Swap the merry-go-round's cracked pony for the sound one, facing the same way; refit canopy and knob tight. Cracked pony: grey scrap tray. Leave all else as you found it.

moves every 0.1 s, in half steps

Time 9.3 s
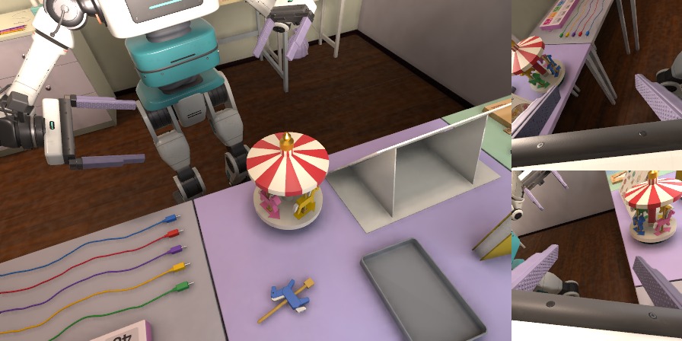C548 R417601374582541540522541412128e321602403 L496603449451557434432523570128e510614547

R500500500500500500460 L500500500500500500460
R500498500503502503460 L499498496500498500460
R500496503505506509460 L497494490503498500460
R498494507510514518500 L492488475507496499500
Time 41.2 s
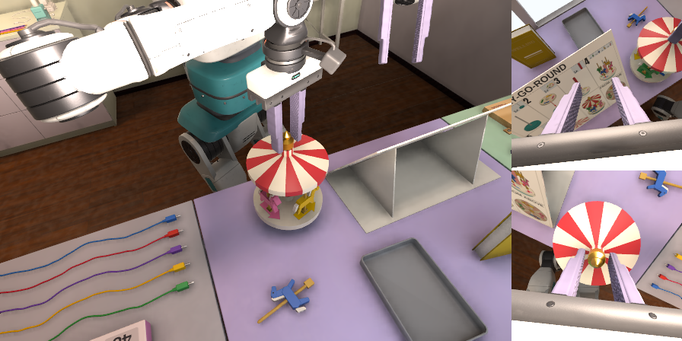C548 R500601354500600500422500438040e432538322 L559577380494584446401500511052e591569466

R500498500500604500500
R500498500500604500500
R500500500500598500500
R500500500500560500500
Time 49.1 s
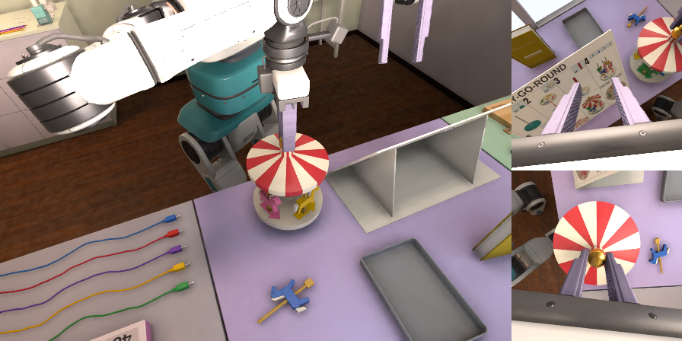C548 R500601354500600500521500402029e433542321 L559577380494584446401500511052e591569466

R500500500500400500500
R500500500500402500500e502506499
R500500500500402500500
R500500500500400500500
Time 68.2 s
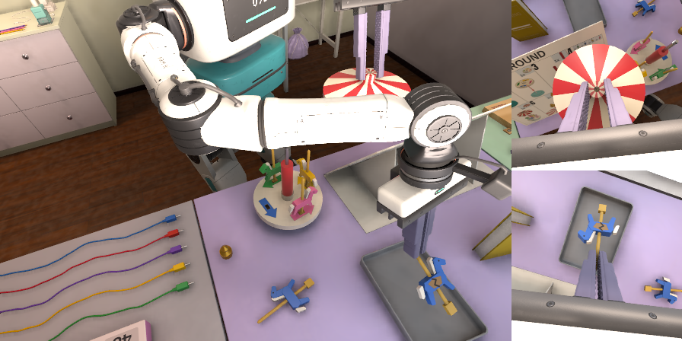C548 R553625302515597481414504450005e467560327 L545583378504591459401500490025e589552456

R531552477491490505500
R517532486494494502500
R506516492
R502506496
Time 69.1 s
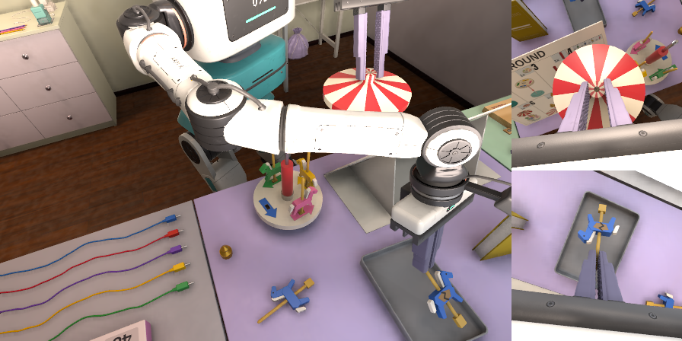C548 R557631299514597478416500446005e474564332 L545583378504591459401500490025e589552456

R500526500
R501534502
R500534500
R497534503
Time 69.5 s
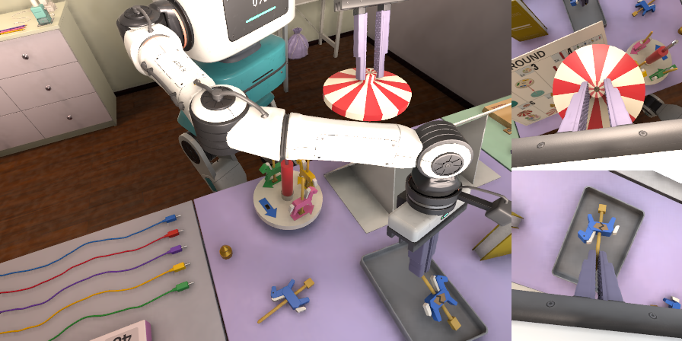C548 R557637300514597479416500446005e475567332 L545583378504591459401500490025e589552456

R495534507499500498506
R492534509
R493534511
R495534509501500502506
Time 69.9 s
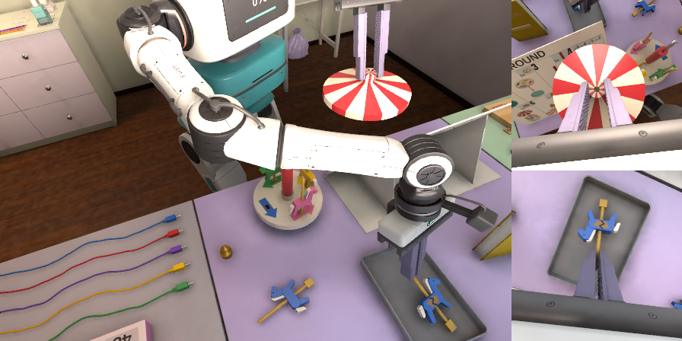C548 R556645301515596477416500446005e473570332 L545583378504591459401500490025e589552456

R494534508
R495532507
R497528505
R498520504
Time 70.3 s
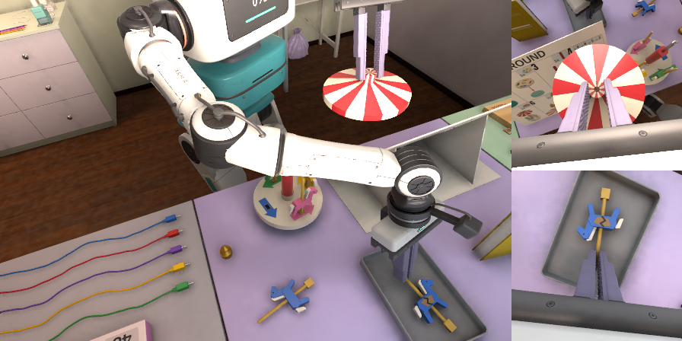C548 R555652303514597478416500446005e473574332 L545583378504591459401500490025e589552456

R498512501
hold
R500502500
hold
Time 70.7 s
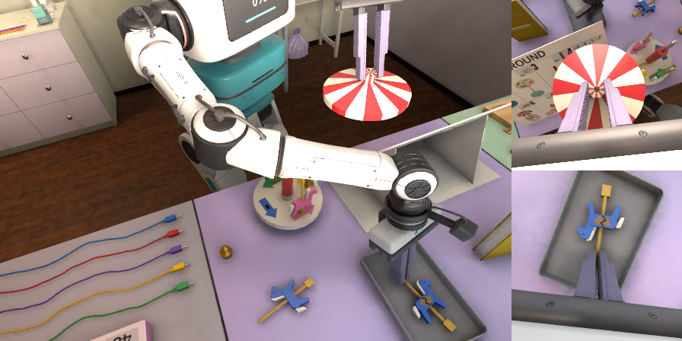C548 R554654303514597478416500446005e473575332 L545583378504591459401500490025e589552456

hold
hold
R500500500500500500517
hold
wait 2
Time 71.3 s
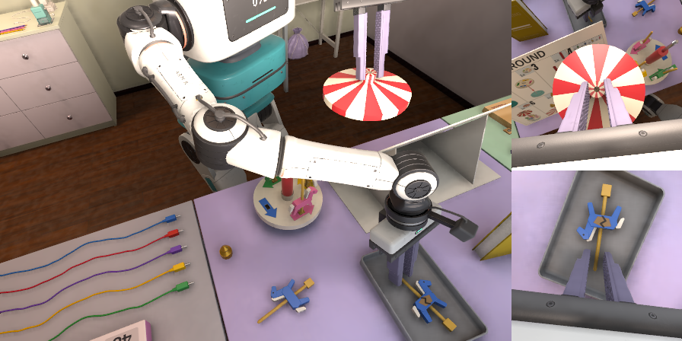C548 R555654303514597478416500446022e473575332 L545583378504591459401500490025e589552456

hold
hold
R500488500
R498476501
R496460498500498500500
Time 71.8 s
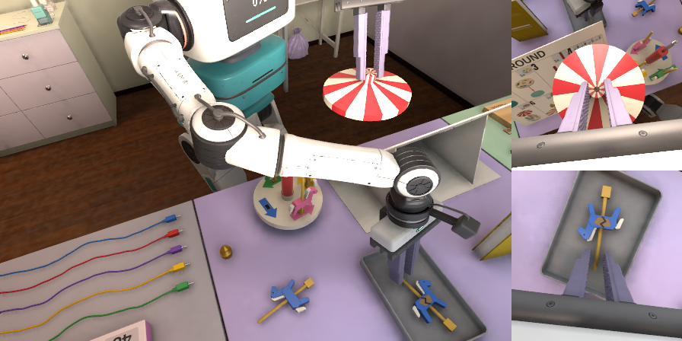C548 R555651303514597478416500446022e472573332 L545583378504591459401500490025e589552456

R486452496503492500503
R457464489506472501500
R428484482507454499500
R410496479507444496500
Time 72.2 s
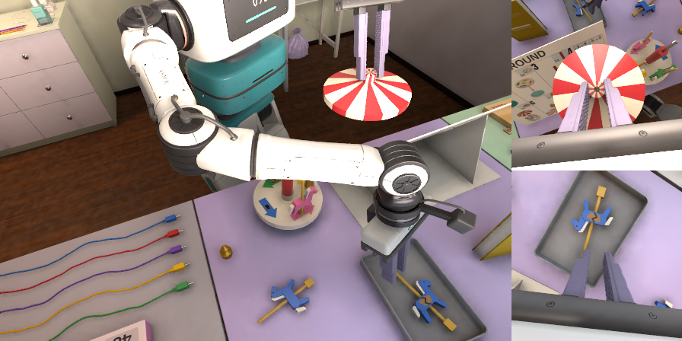C548 R546644301518597484428502431025e460570325 L545583378504591459401500490025e589552456

R406500477506438495500
R406500477505438493500
R404500478505438493500
R403500477504438492500
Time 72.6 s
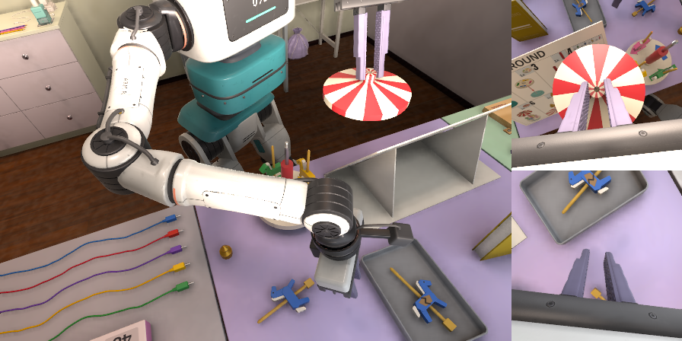C548 R524644296527596498468507406025e435571320 L545583378504591459401500490025e589552456

R406500477503438487500
R406498477500440484500
R403498477499440483500
R403498477497440481500
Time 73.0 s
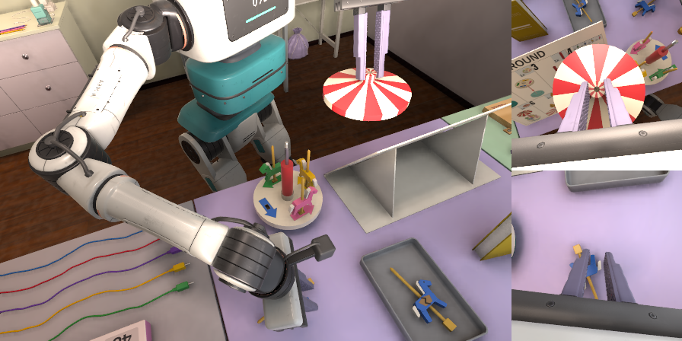C548 R503643291535593513514508401025e416571322 L545583378504591459401500490025e589552456

R408500477496442480500
R418506480497448481500
R432510484497458484500
R460508492498474488500
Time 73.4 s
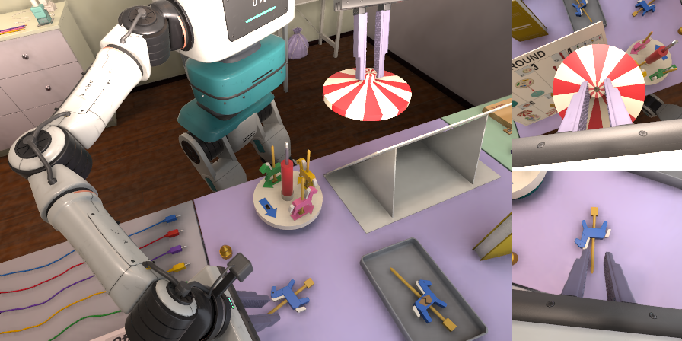C548 R486644286541588525547503412025e408572324 L545583378504591459401500490025e589552456

R483504496499488496500
R496502498
hold
hold
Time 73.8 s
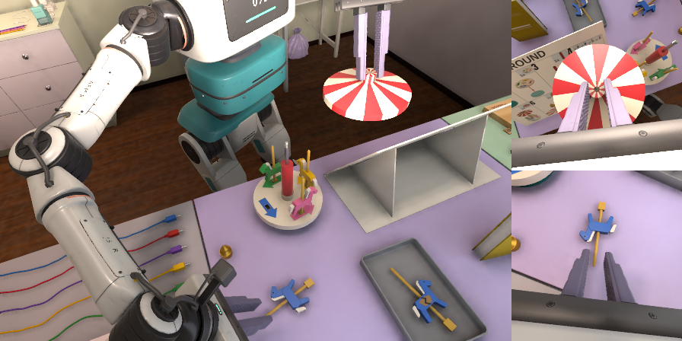C548 R483645286542586528555500416025e408573324 L545583378504591459401500490025e589552456

hold
R501508502
R504518505
R507528505e506504501
R507534505e507504499
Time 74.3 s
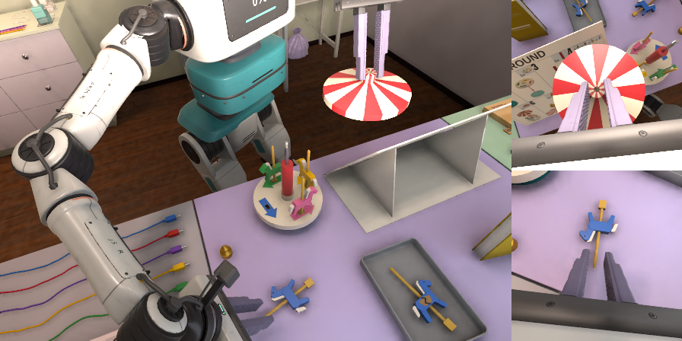C548 R483648286542587528555500416025e408574324 L545583378504591459401500490025e589552456

R507532505
R507528505
R505520503
R501514502
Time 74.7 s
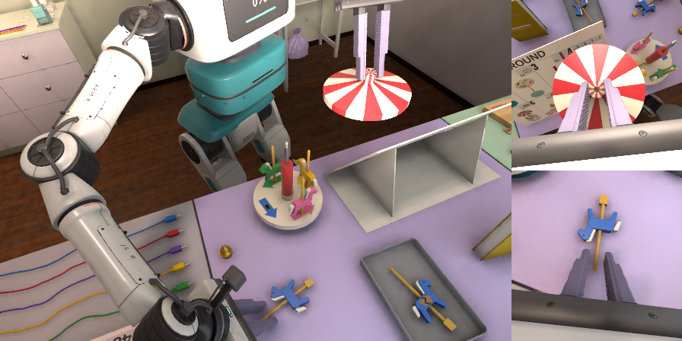C548 R485654287542587528555500416025e410575324 L545583378504591459401500490025e589552456

hold
hold
R500500500500500500475
hold
hold
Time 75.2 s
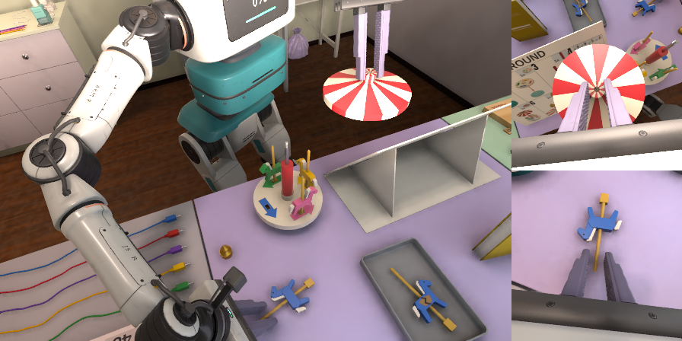C548 R485655287542587528555500416025e410576324 L545583378504591459401500490025e589552456

hold
hold
hold
hold
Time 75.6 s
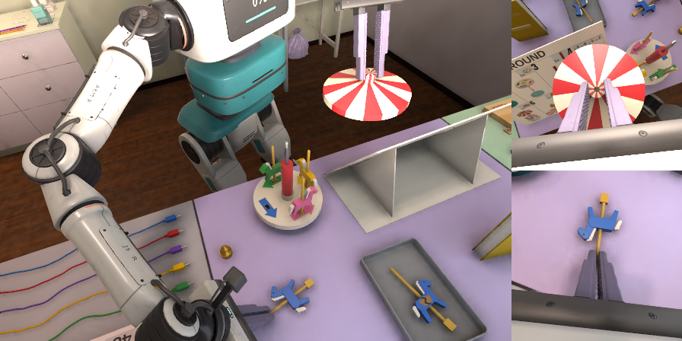C548 R485655287542587528555500416005e410576324 L545583378504591459401500490025e588552456

hold
R500486500
R501472502500502500500
R500460510507512502500
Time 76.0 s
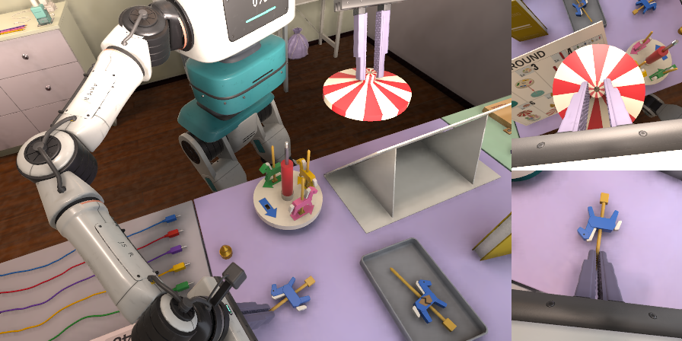C548 R485651288542587527553501415005e409575324 L545583378504591459401500490025e588552456

R499454521515526503500
R502456534526544507500
R503464544539560509500
R502468550546564511500
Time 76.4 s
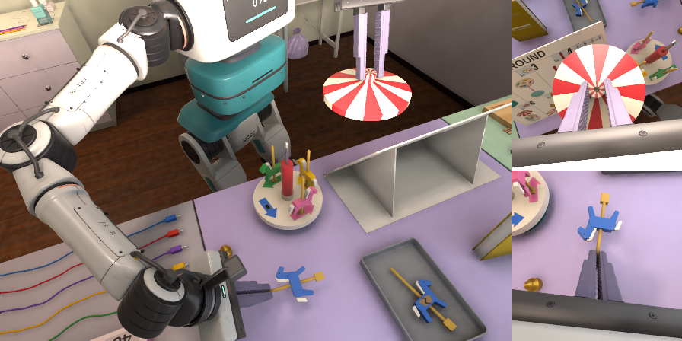C548 R485643294547584529525520405004e401571326 L545583378504591459401500490025e589552456

R502468553547564513500
R502468553546564514500
R501468551548564514500
R501468551551562515500
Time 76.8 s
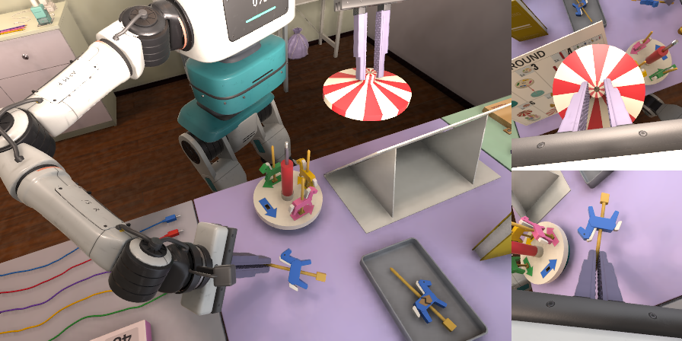C548 R486635307555577534470555422005e393567330 L545583378504591459401500490025e589552456

R502468550551560515500
R502468550552560516500
R502468553554558518500
R502468553557556518500
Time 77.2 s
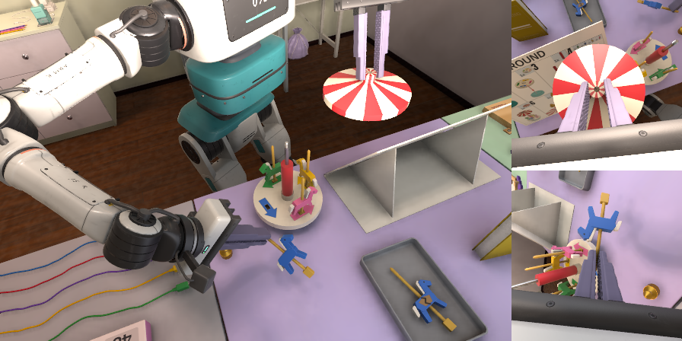C548 R486628319561570537436571471005e385563334 L545583378504591459401500490025e589552456

R501468551557554518500
R502468550557552518500
R502468550559552518500
R501468551561550520500
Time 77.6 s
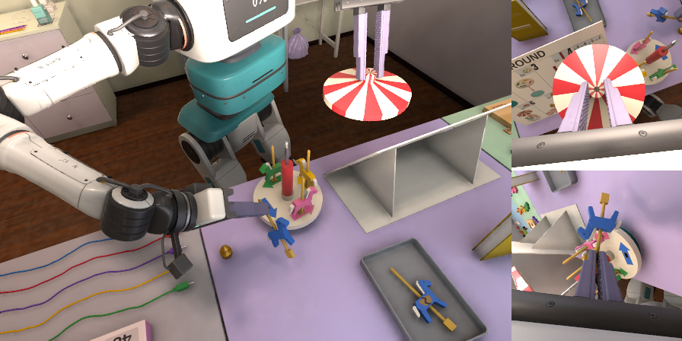C548 R487621330568562540427561530005e379559339 L545583378504591459401500490025e589552456

R501468551561548520500
R502468550562548521500
R501468548562546521500
R500472547561540520500
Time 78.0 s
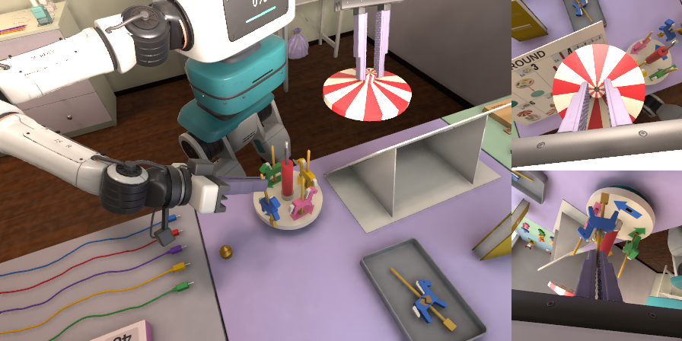C548 R487614341573554542439524575005e374555344 L545583378504591459401500490025e589552456

R500478541554534518500e486492517
R502496527536522512500e492498509
R500512516518512506500e497502503
R499516506508504504500
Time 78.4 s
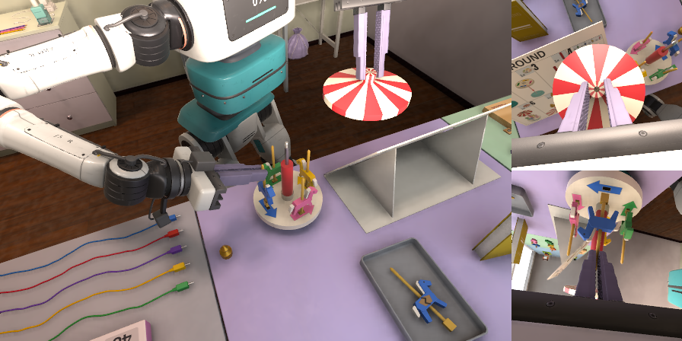C548 R487614346575550543451500587005e372554347 L545583378504591459401500490025e589552456

R500512500
R500508500
R500504500
hold
hold
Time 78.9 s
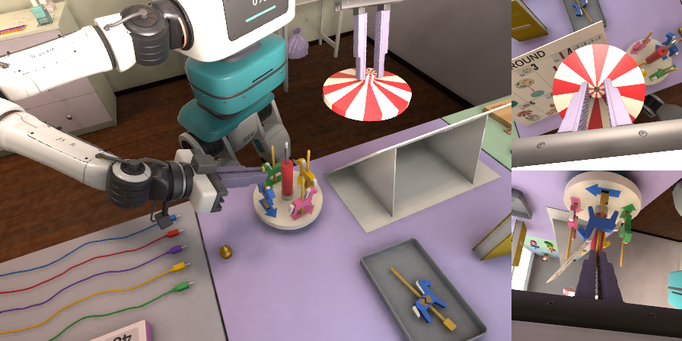C548 R487616346575550543450500587005e373554346 L545583378504591459401500490025e589552456

hold
R500500500500498500500
R501504502500492500500
R503508500500490500500
R503510500
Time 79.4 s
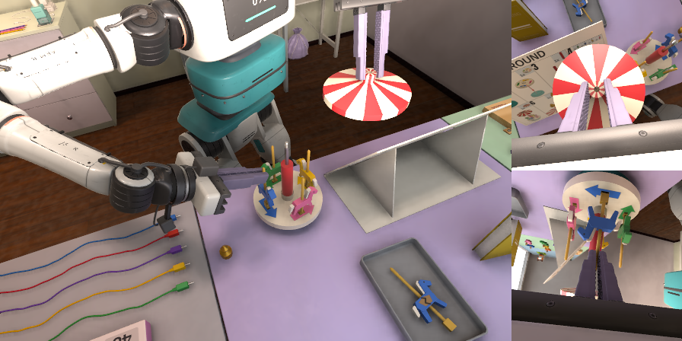C548 R487616346573550546447500585005e375556344 L545583378504591459401500490025e589552456

R500510500
R500510503
R500512500
R500512500
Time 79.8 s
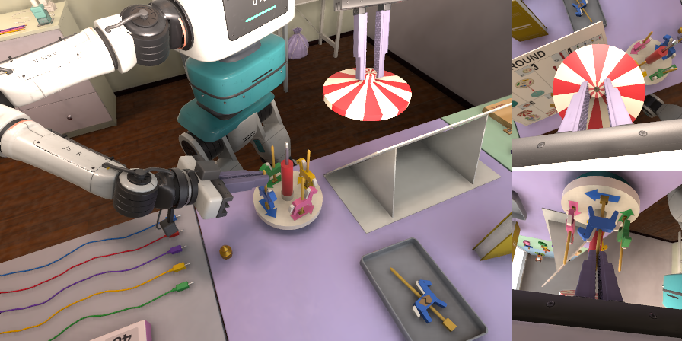C548 R488619346573550547446500584005e375556343 L545583378504591459401500490025e589552456

R500512500
R500508500
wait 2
R500502500
R500504500500500500521
hold
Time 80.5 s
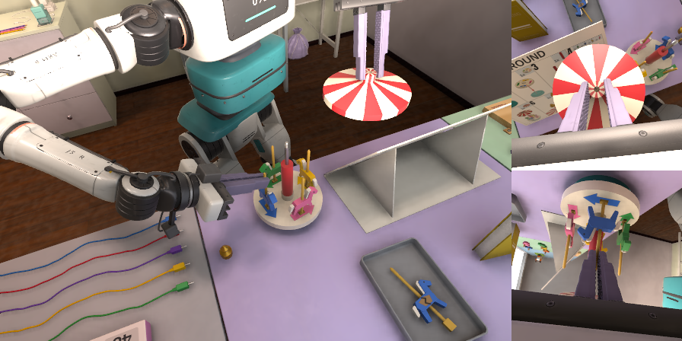C548 R488621347573550547446500584005e376557343 L545583378504591459401500490025e589552456

hold
hold
R500502500
hold
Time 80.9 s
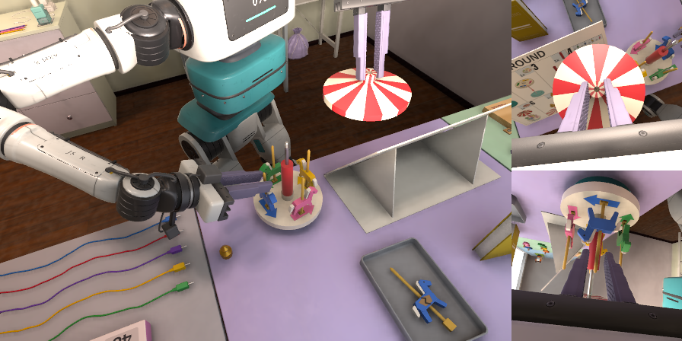C548 R488621346573550547446500584026e376557343 L545583378504591459401500490025e589552456

hold
hold
hold
hold
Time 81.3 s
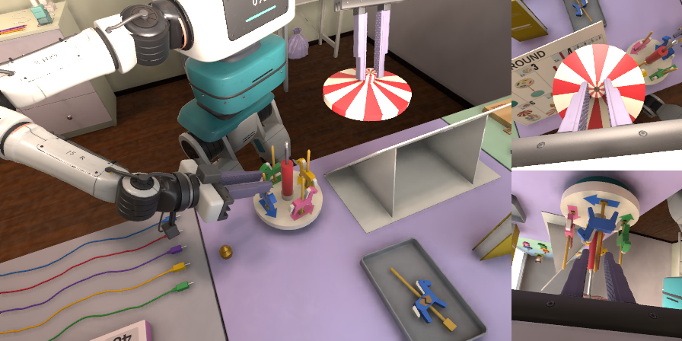C548 R488621347573550547446500584026e376557343 L545583378504591459401500490025e589552456

hold
hold
hold
hold
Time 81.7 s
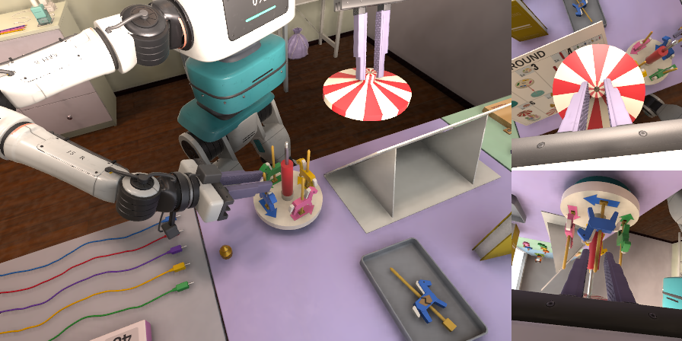C548 R488621347573550547446500584026e376557343 L545583378504591459401500490025e589552456

hold
hold
hold
hold
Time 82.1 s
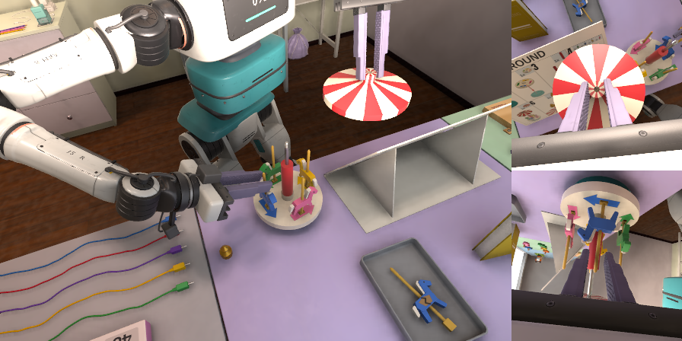C548 R488621347573550547446500584026e376557343 L545583378504591459401500490025e589552456

R493494495
R484486490
R472474482499500498500
R462468477496496498530
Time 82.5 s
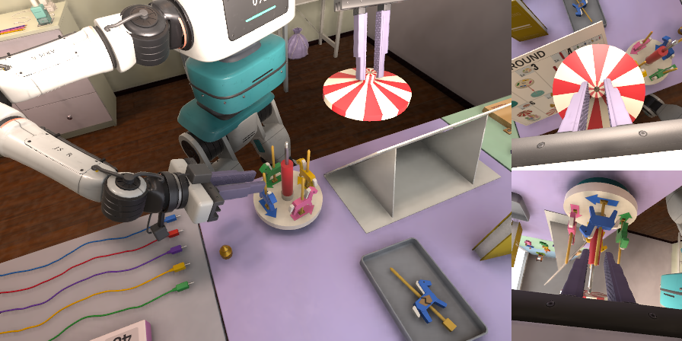C548 R484618344573550547446500584026e374555345 L545583378504591459401500490025e589552456

R463474474483490496500
R468488474470482491500
R475504479456470487500
R482514481445462483500
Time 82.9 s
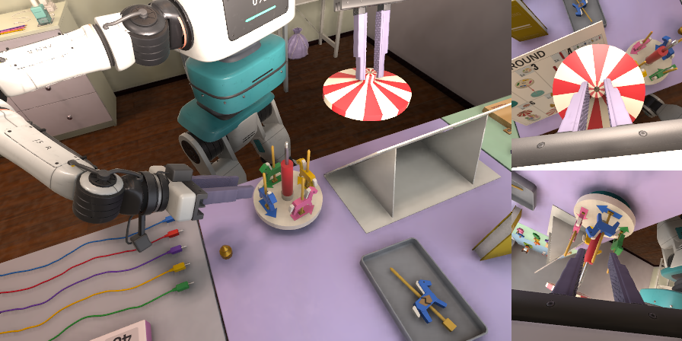C548 R477615339570556545435522573040e371553348 L545583378504591459401500490025e589552456

R483518483442456483500
R483520483442454483500
R485520482443452485500
R485520482444452486500
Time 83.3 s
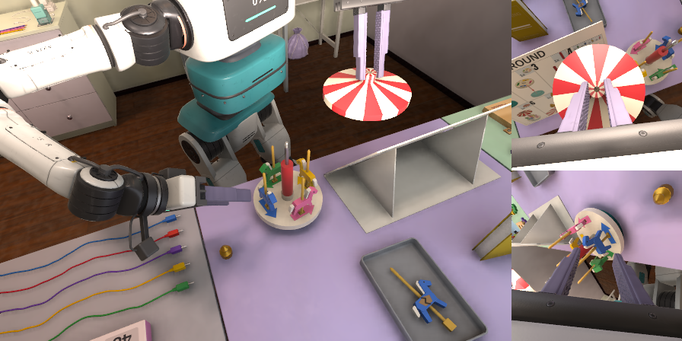C548 R473619335562567541422555530056e371553348 L545583378504591459401500490025e589552456

R485520482446450485500
R483518483447448487500
R482518481450446490500
R483520483451444491500e505510493
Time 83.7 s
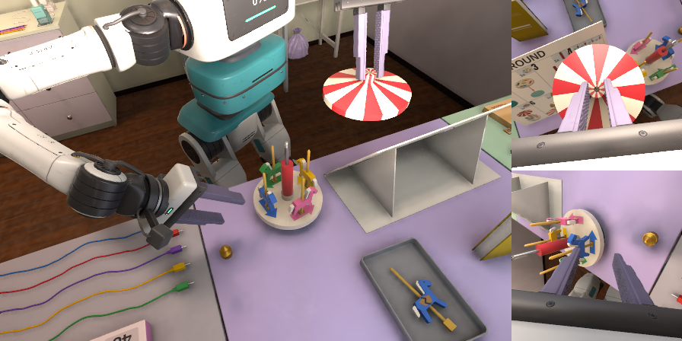C548 R469624330553578535429563467056e372554347 L545583378504591459401500490025e589552456

R485520482451442491500e503512495
R482518481454440491500
R482516481455438493500
R483518483456438495500 L497498500
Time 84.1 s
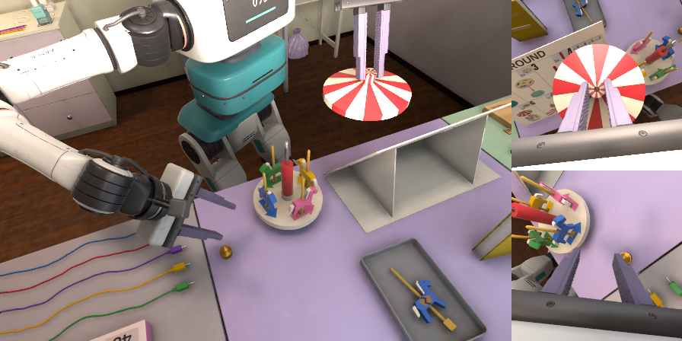C548 R465628326543586528460546421056e373556346 L545583378504591459401500490025e588552456

R484520484461436496500 L488500495
R486520486463436497500 L474500485
R490520488465434498500 L453500471
R491520489465432498500 L431500461500498500500
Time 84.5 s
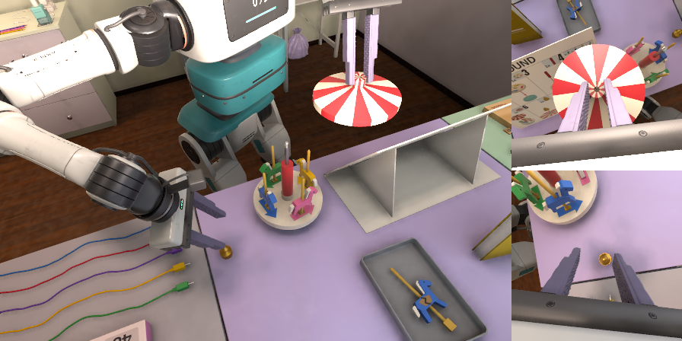C548 R463632323534591522500524403056e375556344 L539583375504591460401500490025e586551450

R494520492467432501500 L420500454
R493522495470432501500 L415500451
R496522498471430503500 L415500451498498501500
R497522500473430505500 L415500451
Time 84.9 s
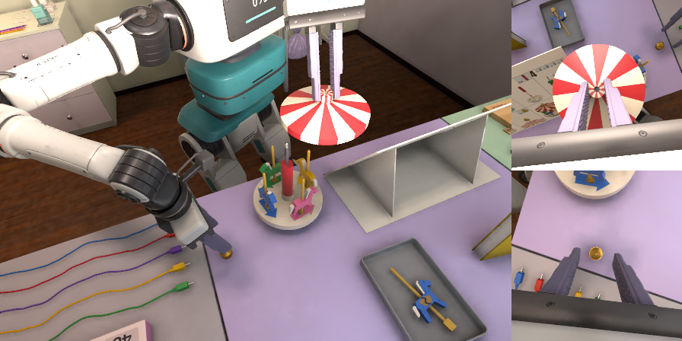C548 R461637322521597514556499417056e378558341 L518583363505591460401500488025e574546433

R500522500477428506500 L416500452
R501522502478428508500 L419500453
R501524502481428508500 L435506463498498501500
R501522502482428510500 L456512475
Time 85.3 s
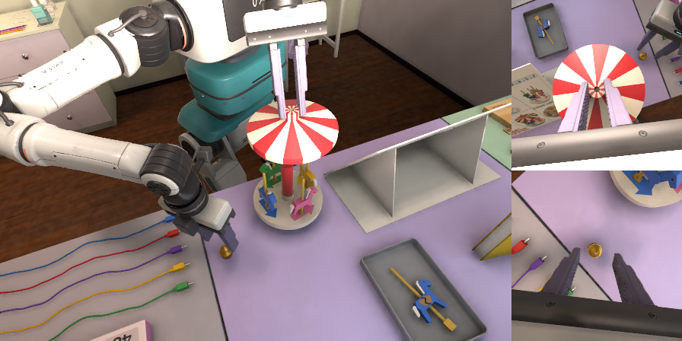C548 R461643322510599507592494461056e383561336 L502584354505591460401500487025e560543421

R500520500485430510500 L479516487
R498520501488436510500 L495520497
R498516501492454509500e517506486 L500514503
R501508502495472507500e512500490 L501508502
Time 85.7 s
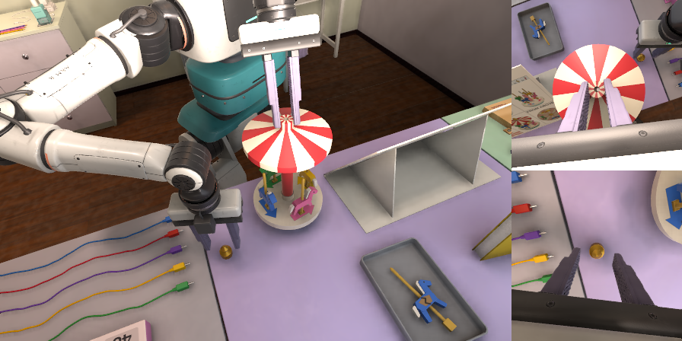C548 R461646322501600501600499502056e387564333 L500588353505591459401499487025e558545419

R502502499497486503500 L500504500
hold
hold
R498500501500500500500
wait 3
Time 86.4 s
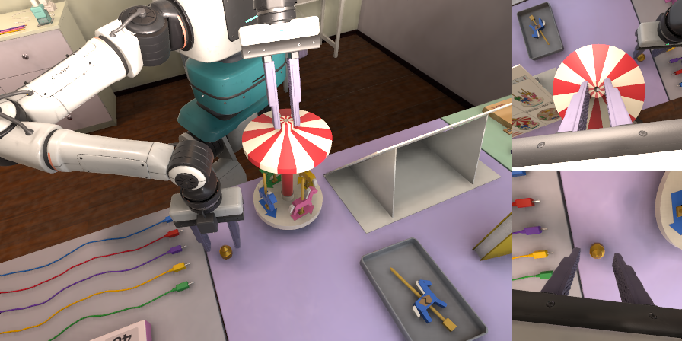C548 R461647322500600500600500506056e388564333 L500589353505591459401500487025e559545419

L501502502
L501504502
L500508500
L500510500
